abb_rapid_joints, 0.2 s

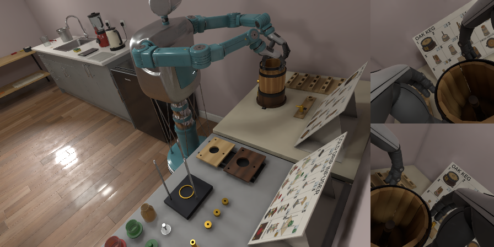R joints 92 -8 -87 55 57 -62 65, 600 133 1013, -3 19 -98, 99 14 0, 65, tips 12 4 125, 21 83 124, 4 84 125. L joints 79 54 -71 95 65 -61 43, 590 260 1013, -1 -20 -98, -100 4 0, 60, tips 18 -8 125, 22 -81 125, 4 -85 125. Torso joints 327. Base. Camera 881 -999 1575, -53 60 -60, 83 52 -21
T_ROB_R: MoveAbsJ [91.6,-8.0,-87.0,55.4,57.1,-62.1,65.5], vmax, fine, tool0;
T_ROB_R: g_MoveTo 64.8;
T_ROB_R: Set_thumb [12.4,3.6,124.6];
T_ROB_R: Set_index [20.6,82.5,124.1];
T_ROB_R: Set_middle [4.2,84.3,125.0];
T_ROB_L: MoveAbsJ [79.3,54.0,-70.8,94.8,65.2,-60.5,43.4], vmax, fine, tool0;
T_ROB_L: g_MoveTo 60.1;
T_ROB_L: Set_thumb [17.9,-7.8,124.8];
T_ROB_L: Set_index [22.0,-81.3,125.4];
T_ROB_L: Set_middle [4.0,-84.5,125.3];
Set_torso [326.7];
Set_base [0.0,0.0,0.0];

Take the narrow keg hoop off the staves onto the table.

T_ROB_R: MoveAbsJ [91.6,-8.8,-86.9,55.3,57.0,-62.0,66.7], vmax, fine, tool0;
T_ROB_R: g_MoveTo 49.2;
T_ROB_R: Set_thumb [42.4,15.5,122.3];
T_ROB_R: Set_index [21.2,80.8,124.1];
T_ROB_R: Set_middle [4.3,84.1,125.0];
T_ROB_L: MoveAbsJ [79.4,53.3,-70.8,95.2,64.6,-60.7,45.2], vmax, fine, tool0;
T_ROB_L: g_MoveTo 44.4;
T_ROB_L: Set_thumb [24.4,-14.6,123.7];
T_ROB_L: Set_index [21.6,-81.6,125.3];
T_ROB_L: Set_middle [4.1,-84.3,125.3];
